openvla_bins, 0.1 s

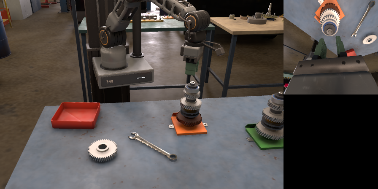R 196 -96 970, 0 88 47, -41 43 -81, 30. Base. Camera 636, 0 -88 -47

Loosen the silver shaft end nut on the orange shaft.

129 130 129 128 129 127 81 128 128 128
